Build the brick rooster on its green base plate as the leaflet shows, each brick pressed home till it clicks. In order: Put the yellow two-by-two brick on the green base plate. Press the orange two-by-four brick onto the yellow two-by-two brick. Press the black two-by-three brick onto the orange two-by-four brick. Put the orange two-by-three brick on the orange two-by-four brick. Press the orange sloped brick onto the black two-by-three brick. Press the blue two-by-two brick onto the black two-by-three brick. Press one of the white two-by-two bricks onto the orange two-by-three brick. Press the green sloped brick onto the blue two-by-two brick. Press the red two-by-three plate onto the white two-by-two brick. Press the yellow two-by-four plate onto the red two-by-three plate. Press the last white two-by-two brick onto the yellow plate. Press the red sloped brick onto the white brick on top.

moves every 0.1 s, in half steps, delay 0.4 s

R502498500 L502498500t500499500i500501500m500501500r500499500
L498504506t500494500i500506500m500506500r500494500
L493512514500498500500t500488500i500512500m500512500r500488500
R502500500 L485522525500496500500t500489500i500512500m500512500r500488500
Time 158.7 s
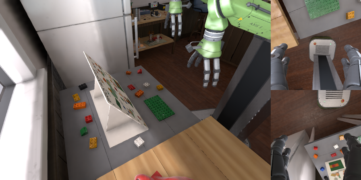C542 R551569461500600500513500401126t518426647i518574647m482574647r482426647e623532455 L565585368500600500487500599126t518574647i518426647m482426647r482574647e639539357

L478530535500494500500t500491500i500511500m500511500r500489500
L474534543500492502500t500494500i500511500m500511500r500489500
L471540547500492502500t500495500i500511500m500511500r500489500
L469540546502492500500t500495500i500511500m500511500r500489500
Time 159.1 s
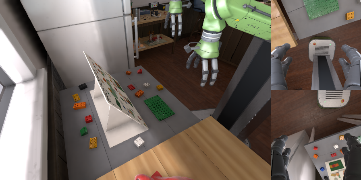C542 R551569461500600500513500401126t518426647i518574647m482574647r482426647e623532455 L563588371500600500486500599110t518563647i518437647m482437647r482563647e637540357

L469540546502492500500t500493500i500511500m500511500r500489500
L469540548502492502500t500492500i500511500m500511500r500489500
L471540549502492502500t500491500i500512500m500512500r500488500
L469540548500492502500t500491500i500512500m500512500r500488500
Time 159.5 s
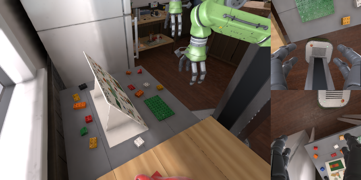C542 R551569461500600500513500401126t518426647i518574647m482574647r482426647e623532455 L555598382501600500479500598088t518555647i518451647m482451647r482549647e629543360

L469540546500492502500t500491500i500505500m500505500r500495500
L469540546502492502500t500492500i500505500m500505500r500495500
L469542548502490502500t500490500i500504500m500504500r500496500
L469540546502490502500t500497499i500507499m500507499r500493499
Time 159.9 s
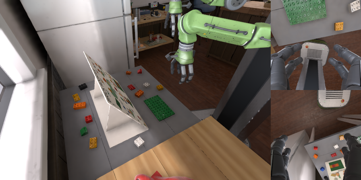C542 R551569461500600500513500401126t518426647i518574647m482574647r482426647e623532455 L549606391501600499474501597066t518545647i518463647m482463647r482537647e621544364

L469540546502492502500t500487497i500522494m500522494r500478494
L474536543502494502500t500496500i500501500m500501500r500499500
L478530537502494502500t500491499i500507498m500507498r500493498
L483522527500494502500t500502501i500489502m500489502r500511502
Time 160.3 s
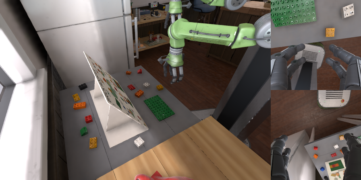C542 R551569461500600500513500401126t518426647i518574647m482574647r482426647e623532455 L542615401501600499467501595050t518535647i518469647m482469647r482531647e611543370

L489516517i500493501m500493501r500507501
L495508510
L500502502502500500500
hold
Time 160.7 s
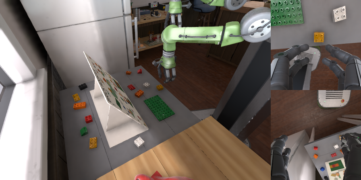C542 R551569461500600500513500401126t518426647i518574647m482574647r482426647e623532455 L537622410500600499463501593035t518527646i518477645m482477645r482523645e603540376

hold
hold
hold
hold
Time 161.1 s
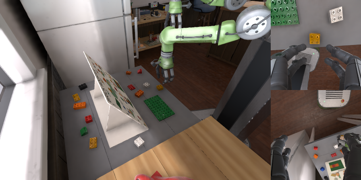C542 R551569461500600500513500401126t518426647i518574647m482574647r482426647e623532455 L536623411500600500463500593045t518531646i518470646m482470646r482530646e601539377

hold
L502498498
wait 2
L498516494
L495534490500498500500
L494544492
L496544494t500498500i500502500m500502500r500498500
L500536496t500492500i500508500m500508500r500492500
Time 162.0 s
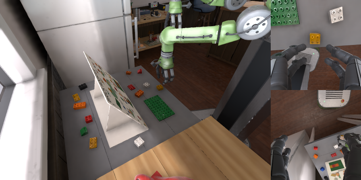C542 R551569461500600500513500401126t518426647i518574647m482574647r482426647e623532455 L536623411500600500463500593045t518531646i518470646m482470646r482530646e601539377

L502524498t500489500i500511500m500511500r500489500
L504510500t500492500i500508500m500508500r500492500
Lt500493498i500511497m500511497r500489497
Lt500483493i500526489m500524490r500476490
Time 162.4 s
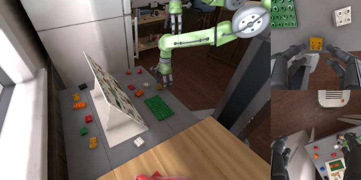C542 R550569461500600500513500401126t518426647i518574647m482574647r482426647e623532455 L534633409501600500462501592043t518530646i518471646m482471646r482529646e596537378

Lt500473487i500539479m500535480r500465480
Lt500472486i500540478m500530482r500470482
Lt500470486i500540478m500523487r500477487
Lt500472487i500539479m500521489r500479489
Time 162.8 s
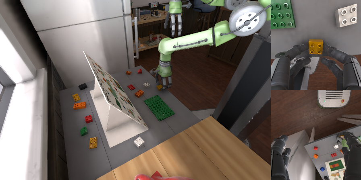C542 R551569461500600500513500401126t518426647i518574647m482574647r482426647e623532455 L535635409500600500462500592027t518521646i518479646m482487643r482513643e596536379

L502494498i500539480m500520489r500480489
L500476498t500474488i500537481m500519489r500481489
L500458494500494502500t500476489i500535483m500517490r500483490
L493460474500466502500t500477490i500534484m500516491r500484491
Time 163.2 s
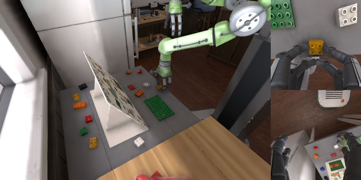C542 R550569461500600500513500401126t518426647i518574647m482574647r482426647e623532455 L535635409500600500462500592025t518520646i518479645m482495640r482505640e596536379

L487474451500438500500t500478491i500533485m500515492r500485492
L479484437500420498500i500532486m500514493r500486493
L476490431500412500500
L476494429500408500500
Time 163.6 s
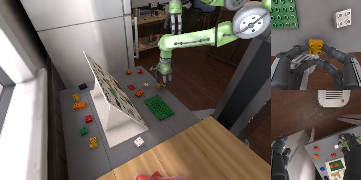C542 R551569461500600500513500401126t518426647i518574647m482574647r482426647e623532455 L534629407499600500453500588025t518520646i518479646m482495641r482505641e599539376

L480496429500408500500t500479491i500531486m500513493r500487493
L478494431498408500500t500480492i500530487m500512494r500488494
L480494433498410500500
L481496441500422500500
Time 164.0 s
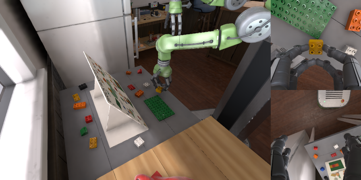C542 R550569461500600500513500401126t518426647i518574647m482574647r482426647e623532455 L529627393500600500409500542025t518520646i518479646m482495641r482505641e599539370

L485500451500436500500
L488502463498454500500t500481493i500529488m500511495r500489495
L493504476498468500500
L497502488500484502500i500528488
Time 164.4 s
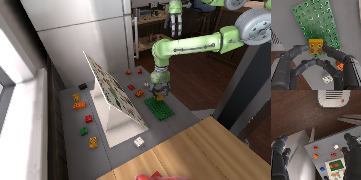C542 R551569461500600500513500401126t518426647i518574647m482574647r482426647e623532455 L524626379500600500402500479025t518520646i518479646m482495641r482505641e596539365

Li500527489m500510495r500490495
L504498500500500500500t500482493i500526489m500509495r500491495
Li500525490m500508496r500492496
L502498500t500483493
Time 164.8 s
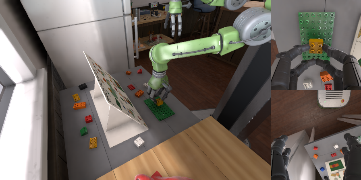C542 R550569461500600500513500401126t518426647i518574647m482574647r482426647e623532455 L522627373500600500411500454025t518521646i518479646m482494641r482506642e594538363

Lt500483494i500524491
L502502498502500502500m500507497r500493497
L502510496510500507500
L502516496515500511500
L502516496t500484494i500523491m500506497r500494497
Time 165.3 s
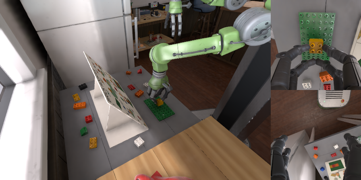C542 R551569461500600500513500401126t518426647i518574647m482574647r482426647e623532455 L522627373500600500411500454026t518521646i518479646m482494641r482506642e594538363

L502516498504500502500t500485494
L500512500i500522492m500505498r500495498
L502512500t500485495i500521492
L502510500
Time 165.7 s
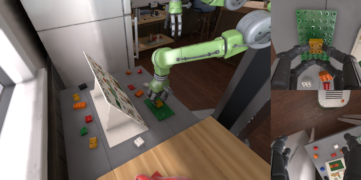C542 R551569461500600500513500401126t518426647i518574647m482574647r482426647e623532455 L522630373495600507411499454026t518521646i518479646m482494642r482506642e597540361

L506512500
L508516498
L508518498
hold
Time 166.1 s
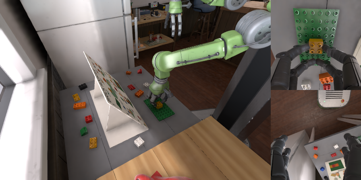C542 R551569461500600500513500401126t518426647i518574647m482574647r482426647e623532455 L521632373495600507411499454026t518520646i518479646m482494642r482506642e595539361

hold
L506506498t500485494i500523492m500507496r500493496
L504496498500500500500
L502496500
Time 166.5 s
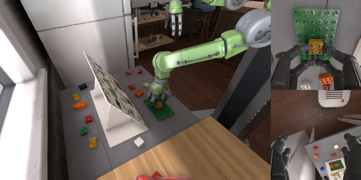C542 R551569461500600500513500401126t518426647i518574647m482574647r482426647e623532455 L521632373495600507411498454026t518520646i518479645m482494642r482506642e595539361

Lt500483493i500525491m500508496r500492496
L502500502r500491496
L504504500t500482493i500526490m500509496
L504510500
L506514500t500483493i500525490
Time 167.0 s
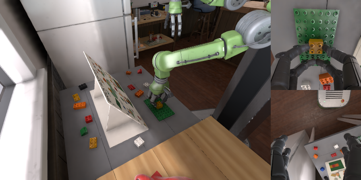C542 R550569461500600500513500401126t518426647i518574647m482574647r482426647e623532455 L521632373495600507411499454026t518520646i518479646m482494641r482506641e596540361

L508516498
L508518498
hold
Lt500482493i500526490m500510495r500490495
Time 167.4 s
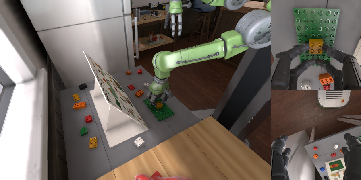C542 R551568461500600500513500401126t518426647i518574647m482574647r482426647e623532455 L521632373494600507411498454025t518520646i518479646m482494642r482506642e595539362

Lt500480492i500528489m500511494r500488494
Lm500512494
L508512498t500484494i500522492m500509495r500491495
L506508498t500495499i500508499m500503499r500497499
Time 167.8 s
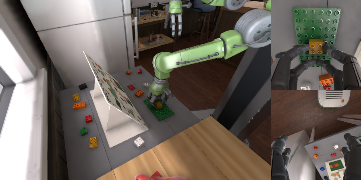C542 R551569461500600500513500401126t518426647i518574647m482574647r482426647e623532455 L521633373494600506411498454025t518521646i518479645m482494641r482505641e595539362

L504504498t500501500i500500501m500499500r500501500
L504502498t500501500i500499500m500499500r500501500
L502500498t500502500i500499500m500498500r500502500
Lt500502500i500498499m500498500r500502500
L502494500t500506500i500495500m500492501r500508501
L504486500t500509500i500490500m500482503r500518503
L504476500t500506500i500492501m500482504r500519504
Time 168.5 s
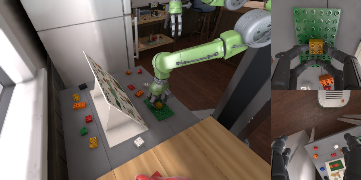C542 R550569461500600500513500401126t518426647i518574647m482574647r482426647e623532455 L521634373495600507411499454029t518523646i518478646m482493642r482507642e595539362

L504468500t500502500i500496501m500485503r500515503
L506458498498500500500r500508502
L520448497498500498500m500495501r500504501
L538440498496500496500
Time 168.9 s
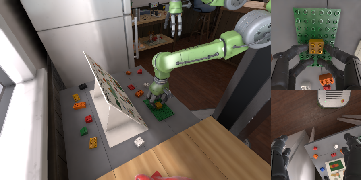C542 R551569461500600500513500401126t518426647i518574647m482574647r482426647e623532455 L522631373495600507411498454045t518531646i518470646m482478645r482522645e597540361

L552432497494500496500
L558432495494500496500r500501500
L554440497494500494500
L546452496
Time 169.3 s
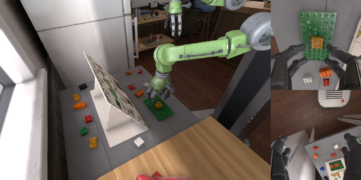C542 R550569461500600500513500401126t518426647i518574647m482574647r482426647e623532455 L524622373495600506411498454046t518531646i518469647m482470646r482529647e604543361

L536470498496500496500
L528486497496500496500
L516496499
hold
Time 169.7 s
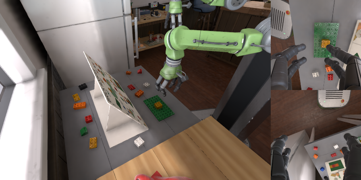C542 R551568461500600500513500401126t518426647i518574647m482574647r482426647e623532455 L536608372498600502411499454046t518531646i518469647m482469647r482530647e615545360

hold
hold
hold
hold
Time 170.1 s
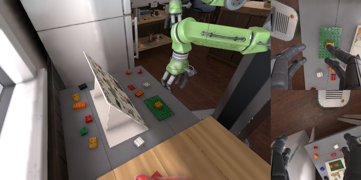C542 R551569461500600500513500401126t518426647i518574647m482574647r482426647e623532455 L540605371499600500411500454046t518531646i518469647m482469647r482530647e617545360

hold
Re496512500 Le498498500
hold
hold
L502498498
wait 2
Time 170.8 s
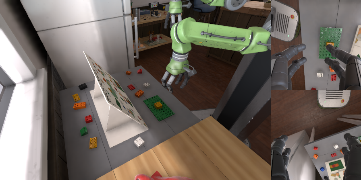C542 R551569461500600500513500401126t518426647i518574647m482574647r482426647e623533455 L540606371500600500411500454046t518531646i518469647m482469647r482530647e617545360

hold
B500499501
B502497506
B504494514
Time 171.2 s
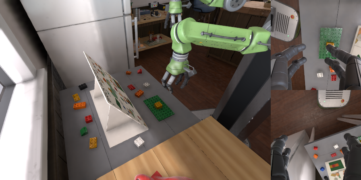C542 R551569461500600500513500401126t518426647i518574647m482574647r482426647e622533455 L541605371500600500411500454046t518531646i518469647m482469647r482530647e617545360

B506491523
B508487531
B510484539
B512481547
B515478553
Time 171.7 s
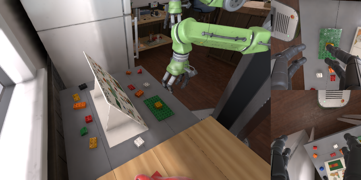C542 R548568459500600500515500401126t518426647i518574647m482574647r482426647e619533456 L541605369500600500413500452046t518531646i518469647m482469647r482530647e617545361

B517475559
B518474565
B519472571
B521470575
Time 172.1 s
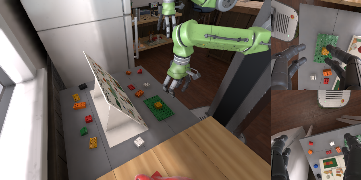C542 R537569452500600500528500404126t518426647i518574647m482574647r482426647e606533458 L541605362500600500419500441046t518531646i518469647m482469647r482530647e618545364

B522469577
B522468580
B523467582
B523467582
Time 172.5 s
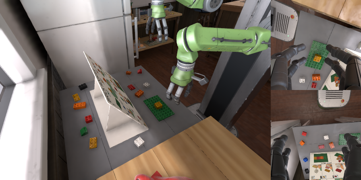C542 R518569436500600500549500413126t518426647i518574647m482574647r482426647e587533458 L543605349500600500435500424046t518531646i518469647m482469647r482530647e617545368

B523467582
B523467582
B523468580
B522469577
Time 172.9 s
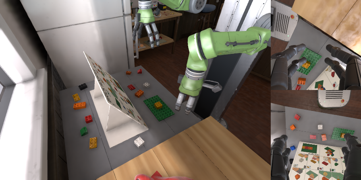C542 R503569415500600500569500427126t518426647i518574647m482574647r482426647e564533453 L548605337500600500455500410046t518531646i518469647m482469647r482530647e616545373

B520471573
B519472568
B517474563
B516476558
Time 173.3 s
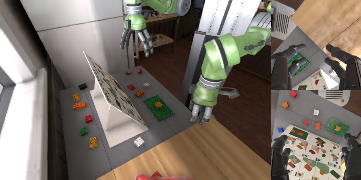C542 R494569390500600500584500446126t518426647i518574647m482574647r482426647e544533442 L556605325500600500478500402046t518531646i518469647m482469647r482530647e614545377

B514479552
B512482544
B509485536
B507488528
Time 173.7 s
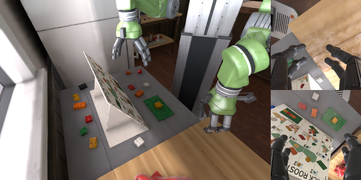C542 R491569372500600500592500461126t518426647i518574647m482574647r482426647e530533430 L563606319500600500496500400046t518531646i518469647m482469647r482530647e611545380

L503498503 B505492521
B503495513
hold
hold
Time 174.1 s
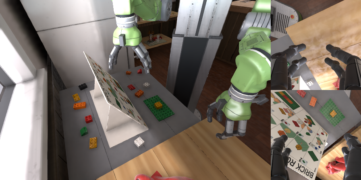C542 R491569359500600500596500473126t518426647i518574647m482574647r482426647e523533422 L569606315500600500508500400046t518531646i518469647m482469647r482530647e609545382

R490486488500502500500t500501500i500499500m500499500r500501500 B500500500
R474474473500506500500t500507500i500494500m500494500r500506500e482472464
R456466453500508500500t500512500i500488500m500488500r500512500e471458448
R438464444500512500500t500511500i500489500m500489500r500511500e463452436
